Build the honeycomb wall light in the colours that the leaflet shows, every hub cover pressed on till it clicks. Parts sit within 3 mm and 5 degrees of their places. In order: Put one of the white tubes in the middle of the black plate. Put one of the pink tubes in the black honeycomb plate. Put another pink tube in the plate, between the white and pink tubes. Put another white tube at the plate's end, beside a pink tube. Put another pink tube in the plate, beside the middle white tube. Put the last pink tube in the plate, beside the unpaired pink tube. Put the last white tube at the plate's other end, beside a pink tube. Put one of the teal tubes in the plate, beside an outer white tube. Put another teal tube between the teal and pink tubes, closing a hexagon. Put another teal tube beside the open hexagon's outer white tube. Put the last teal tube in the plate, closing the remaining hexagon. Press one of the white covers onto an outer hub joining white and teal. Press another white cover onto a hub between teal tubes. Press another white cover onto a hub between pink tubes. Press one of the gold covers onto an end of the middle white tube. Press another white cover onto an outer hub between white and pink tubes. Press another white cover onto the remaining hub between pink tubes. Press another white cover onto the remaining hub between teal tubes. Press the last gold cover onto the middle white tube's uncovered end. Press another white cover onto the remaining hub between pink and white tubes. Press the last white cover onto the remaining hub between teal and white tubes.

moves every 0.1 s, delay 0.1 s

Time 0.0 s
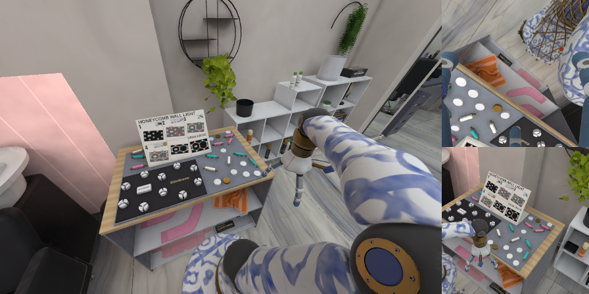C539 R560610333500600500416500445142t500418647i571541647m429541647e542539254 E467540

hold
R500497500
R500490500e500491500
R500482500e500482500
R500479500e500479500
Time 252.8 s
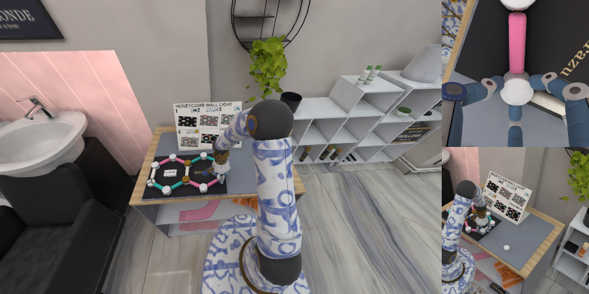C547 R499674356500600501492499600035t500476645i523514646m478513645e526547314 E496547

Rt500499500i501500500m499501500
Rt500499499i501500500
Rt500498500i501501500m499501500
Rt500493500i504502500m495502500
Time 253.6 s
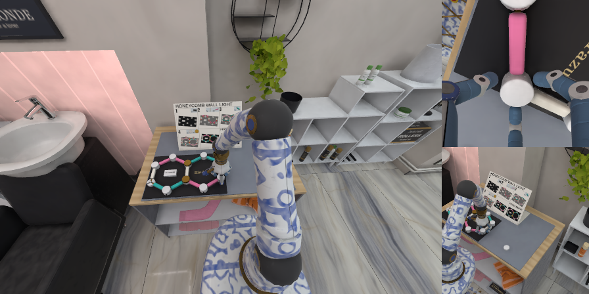C547 R499675356500600500492500600051t500467646i529517646m471517646e526547314 E496547

R510480500
R526480502
R541485503
R550493503
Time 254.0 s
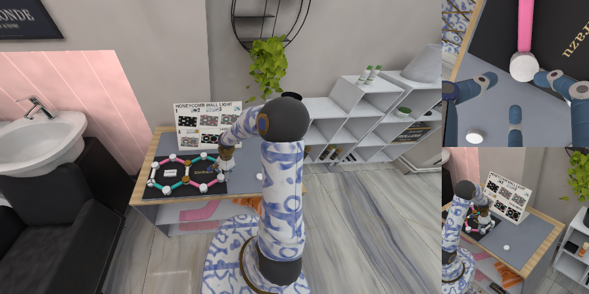C547 R510666357500600500492500600051t500467646i529517646m470517647e533542307 E496547

R554498504
R556499504
R557500504500500499500
R555500504
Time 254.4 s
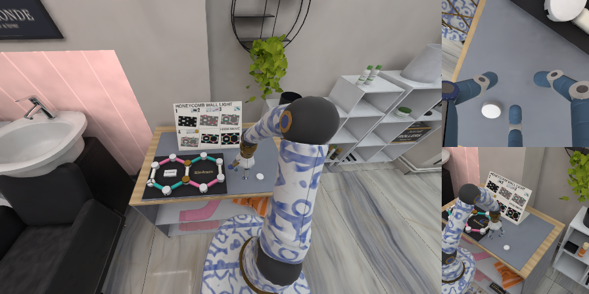C547 R535665359499600500492500600051t500467646i529517646m470517647e543542305 E496547

R551504504
R545511503
R532517502
R516521501
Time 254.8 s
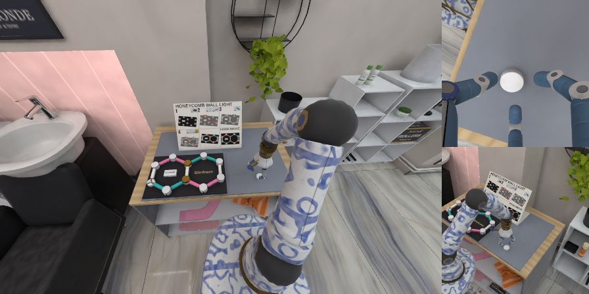C547 R554670360499600500492500600051t500467646i529517646m470517647e552545308 E496547

R505517500
R501508500500500499500
R500502500
hold
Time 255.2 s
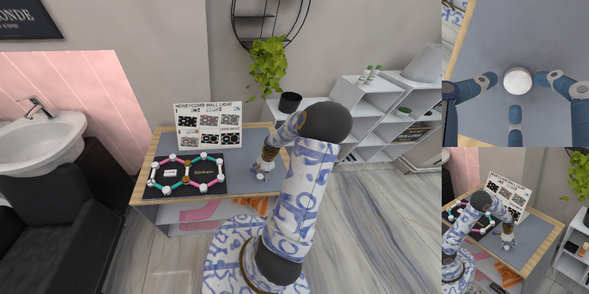C547 R555674360500600500492500600051t500467646i529517646m470517647e553547311 E496547

hold
R499504502
R499509503
R499510503
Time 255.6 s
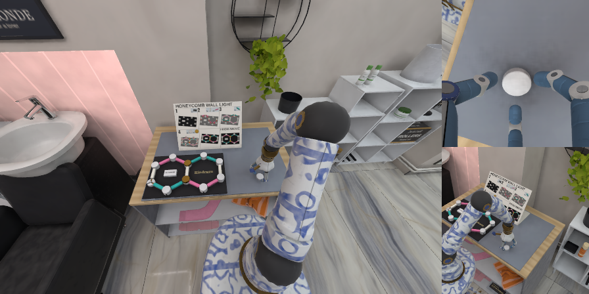C547 R555676361500600500492500600051t500467646i529517646m470517647e553548312 E496547

R500508501
R500507499
R500505500
R500502500
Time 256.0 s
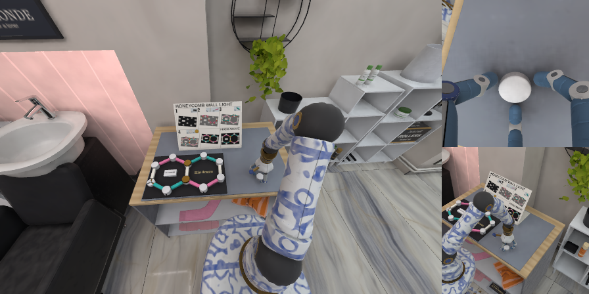C547 R555680362500600500492500600051t500467646i529517646m470517647e553550315 E496547

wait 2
Rt500502500i498499500m503498499
Rt500504500i496498500m505497500
hold
Rt500504500i496497500m504498500
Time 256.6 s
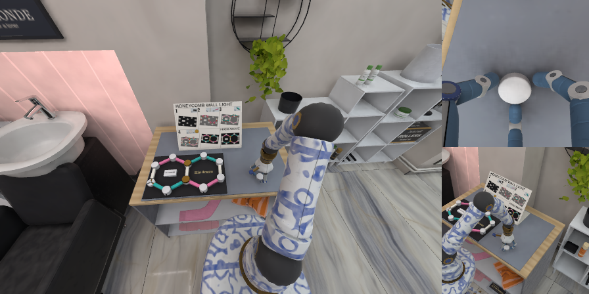C547 R555680361500600500492500600045t500470646i527516646m474515647e553550315 E496547

Rt500504500i496497500m504498500
Ri496497500m505497500
Rt500504500i496498500
Rt500502500i497498499m503498499
Rt500507498i491495497m510494496
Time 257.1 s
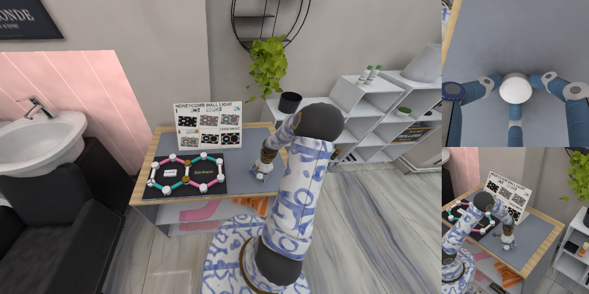C547 R555680362501600500492500600038t500473647i524514647m477514647e553550315 E496547

Rt500511495i485491493m516491492
Rt500513494i484491492m517490491
Rt500512495m516491492
hold
hold
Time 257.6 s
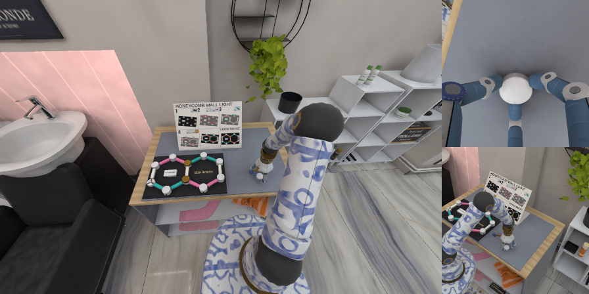C547 R555680361500600500492500600036t500474646i523513646m478513646e553550315 E496547

R500491500t500521491i474485485m526485485
R498480500t500532482i462478471m538478471
R491471499t500534479i459476467m541477467
R480468498
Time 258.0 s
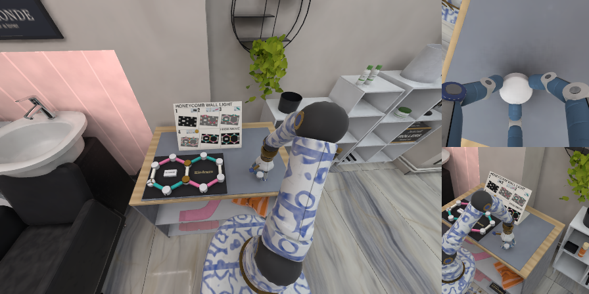C547 R554674361500600500492500600034t500475646i523513646m479512646e553548312 E496547

R463477497i459476467m540477467
R448489497
R440496497t500532481e478497500
R439499495
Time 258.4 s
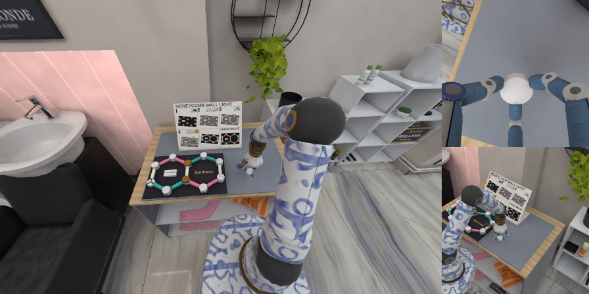C547 R533665360501600500492500600034t500476645i523514646m479512646e542542306 E496547

R439500495
R438501496
R438501496
R439500495
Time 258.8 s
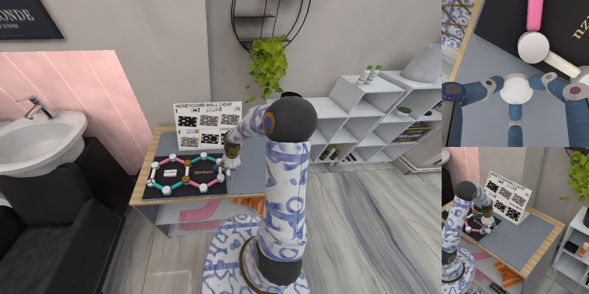C547 R508666358501600500492500600034t500476645i523514646m479512646e533543308 E496547

R439499496
R440500496
R439500496
R439500495
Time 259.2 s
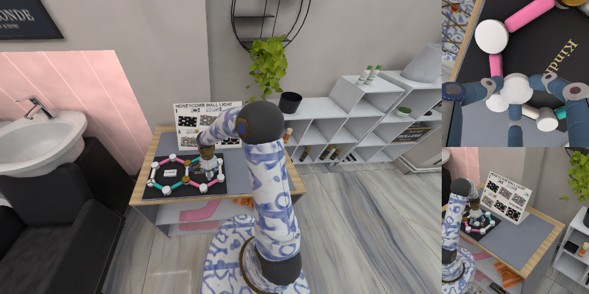C547 R478666356501600500492500600034t500476645i523514646m479512646e516547311 E496547

R439500495i459474466m541478466
R440500495
R439500495
R439500496
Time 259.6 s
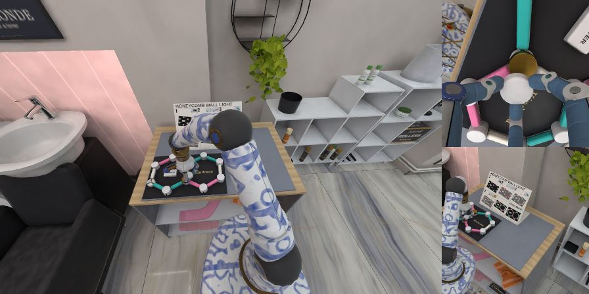C547 R454666353501600500492500600034t500476645i523513646m479513646e505553312 E496547

R439500496
R440500496
R442500496
R445500496
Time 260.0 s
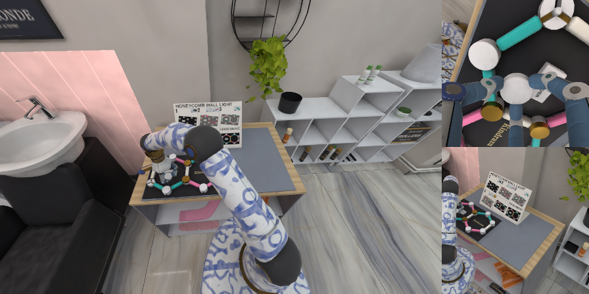C547 R427666351502600500492500600034t500476645i523513646m479513646e490564313 E496547

R452502496
R460505497
R473509499
R485512500
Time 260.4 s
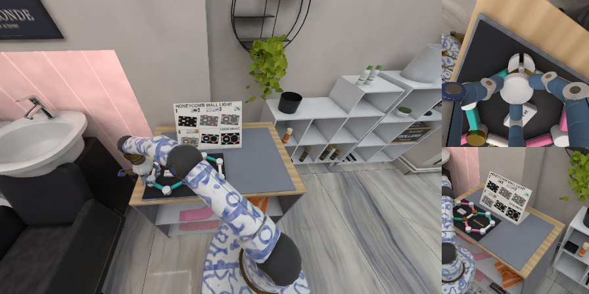C547 R407668350502600500492500600034t500476645i523513646m479513646e476580312 E496547

R493509500
hold
hold
hold
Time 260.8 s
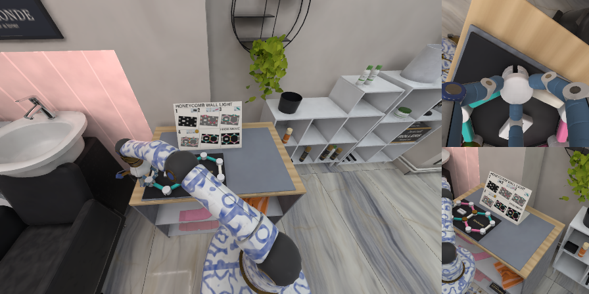C547 R404671350501600500492500600034t500476645i523513646m479513646e472586312 E496547

hold
hold
R501501500
R502502499i458476466m540476467
R502504499
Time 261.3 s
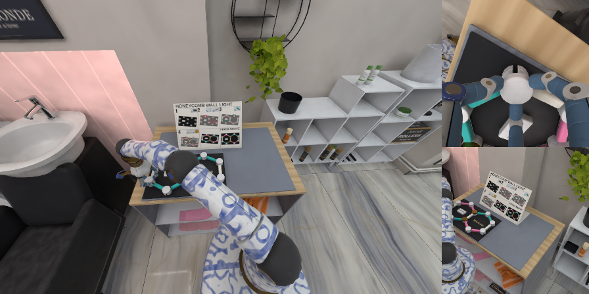C547 R404671350501600500492500600034t500476645i523513646m479513646e473586312 E496547

R501505500
R500506500
R500505500
R500505500
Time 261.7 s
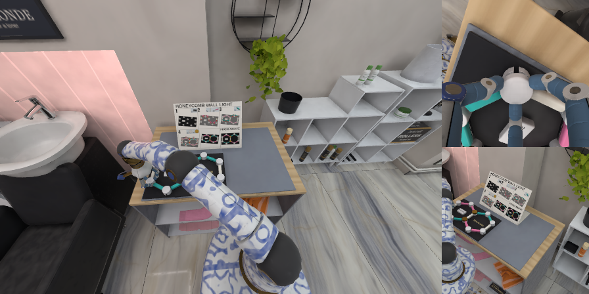C547 R405673349501600500492500600034t500476645i523514646m479512646e473586312 E496547

R500505500
R500506500
R500508500
R501510500
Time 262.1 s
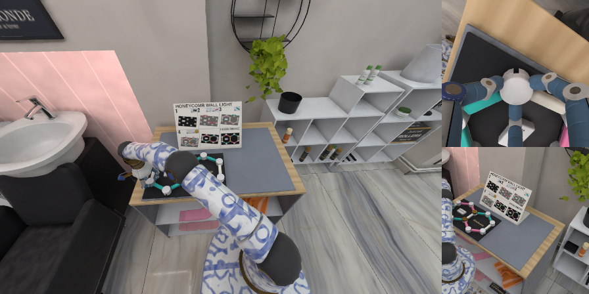C547 R404674350500600501492499600034t500476645i522514645m479512646e472587312 E496547

R501511500
R501511501i460475468
hold
R501511500
hold
R500510500t500526487i467480479m533481478
R501506500t500509496i487492495m513493495
R501501500t500499500i500500501m500500501
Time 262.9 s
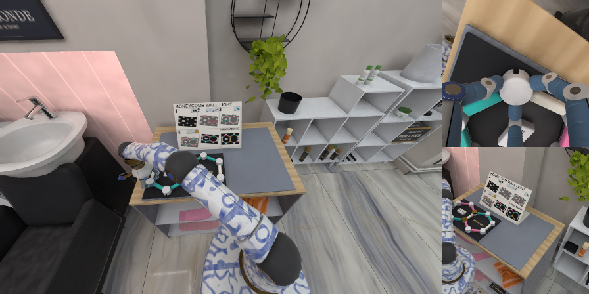C547 R404675350500600501492499600034t500475645i522514645m478512645e472587312 E496547

R501501500t500499500i500501500m499500500
Rt500499500i501501500m499501500
Rt500499499m499501499
Rt500496500i503502500m495503500
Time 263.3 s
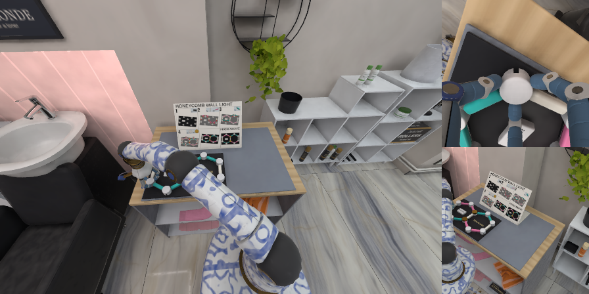C547 R405674349500600500492500600039t500473645i525515646m477513646e472587312 E496547

Rt500493501i504502500m494504500
R500499500t500495501i504502500m496503500
R500491500t500491501i507503500m493504500
R501482500t500488501i511505501m490506501
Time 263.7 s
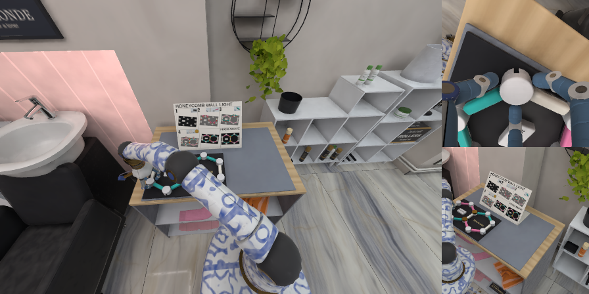C547 R405675349501600500492500600050t500467646i528517646m472516646e472587312 E496547

R505471501e509484501
R512465502
R527470504m497502500
R541480505
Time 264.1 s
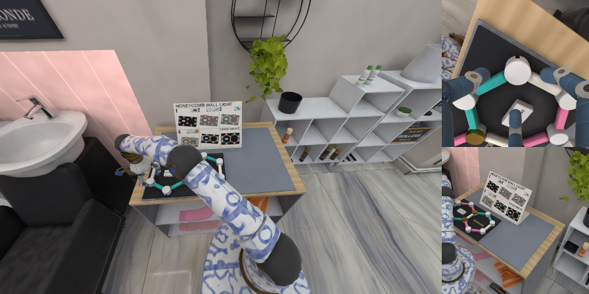C547 R409661350500600501492499600072t500456647i538522647m462522647e479575312 E496547

R550489506
R552494507
R553496508
R553496507
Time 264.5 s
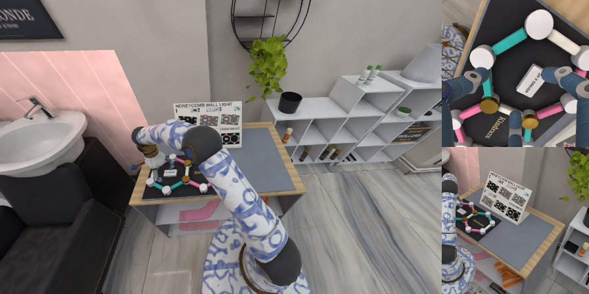C547 R428657353500600501492499600073t500455647i539522647m461523647e491562312 E496547

R552497507
R551497507
R551496507
R552496507
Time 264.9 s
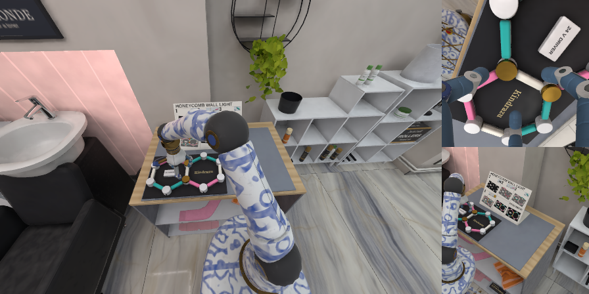C547 R451655356500600501492499600073t500455647i539522647m461523647e505551310 E496547

R552497508
R552497508
R553496507
R552496507
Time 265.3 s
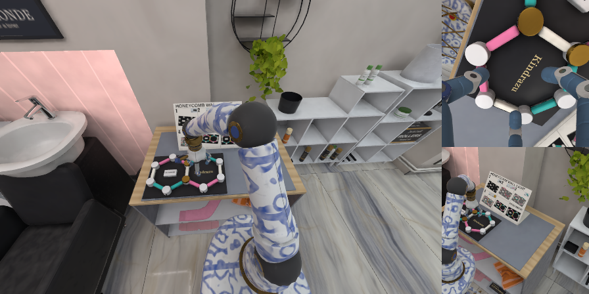C547 R474654360500600500492500600073t500455647i539522647m461523647e517545307 E496547

R552497507
R551497507
R552497507e524495496
R551496507
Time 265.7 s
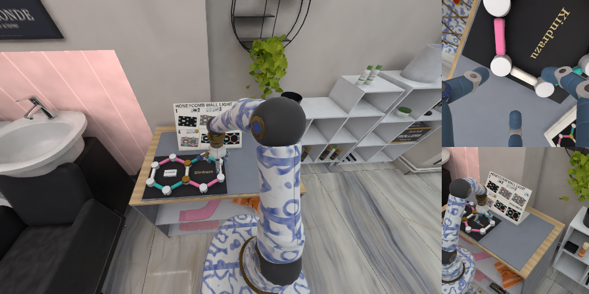C547 R500652363500600500492500600073t500455647i539522647m461523647e530540304 E496547

R546497507
R539497506
R532498504
R524499503
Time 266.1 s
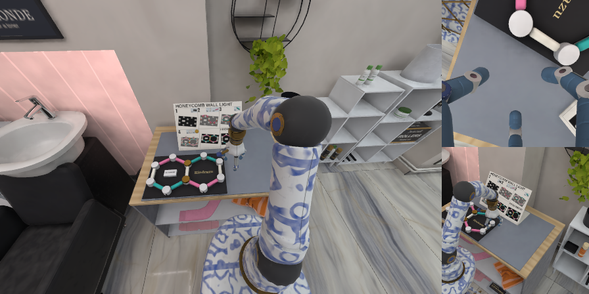C547 R518651366500600500492500600073t500455647i539522647m461523647e536540303 E496547

R513499502
hold
hold
hold
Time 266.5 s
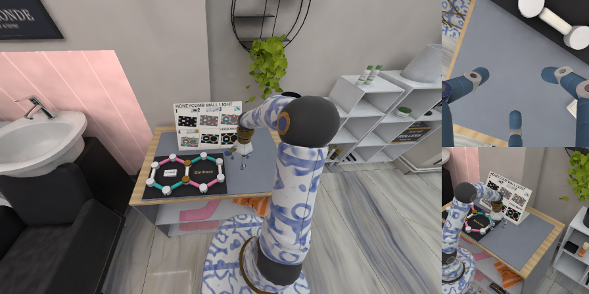C547 R525651367500600500492500600073t500455647i539522647m461523647e538539302 E496547

hold
hold
hold
hold
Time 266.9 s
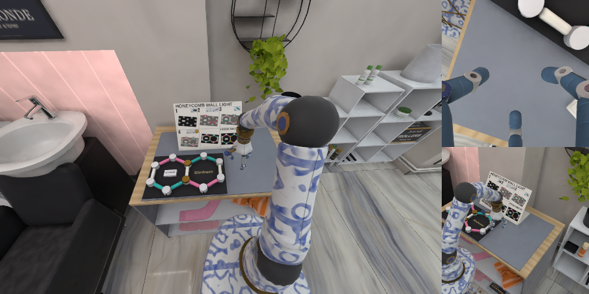C547 R525651367501600500492500600073t500455647i539522647m461523647e538539302 E496547

hold
hold
hold
hold
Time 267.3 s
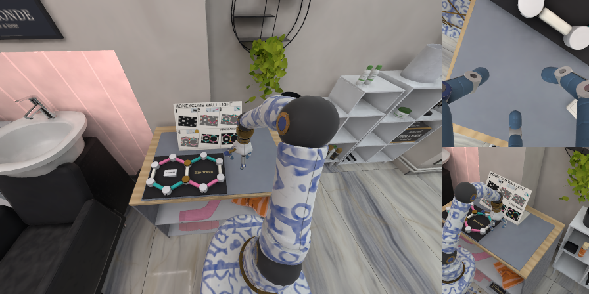C547 R525651367501600500492500600073t500455647i539522647m461523647e538539302 E496547

done
